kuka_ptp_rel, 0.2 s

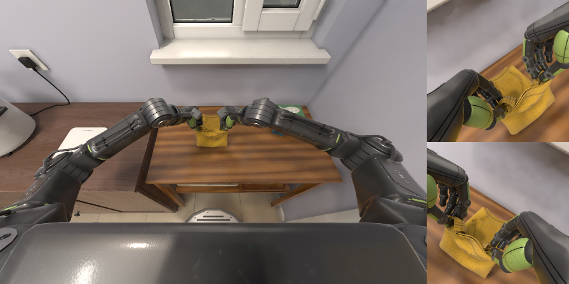R joints 56 38 -69 117 37 -70 70, 466 -42 123, -2 28 -96, 98 18 3, 0, tips 16 42 122, 21 56 124, 4 58 124, -12 54 122, -28 56 109. L joints 45 37 -54 118 38 -73 56, 464 60 123, -3 -28 -96, -97 22 -3, 2, tips 16 -40 123, 21 -57 125, 4 -57 125, -12 -53 122, -28 -55 109. Torso joints 420. Base. Head 0 57. Camera 93 0 595, 54 0 -84, 0 -100 0

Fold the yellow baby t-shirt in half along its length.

R: PTP_REL {A1 1.54, A2 -1.56, A3 0.51, A4 -5.39, A5 4.04, A6 1.11, A7 -3.43}
R: GRIP(0.0)
L: PTP_REL {A1 2.02, A2 -1.76, A3 0.35, A4 -5.44, A5 3.40, A6 0.53, A7 -2.92}
L: GRIP(0.0)
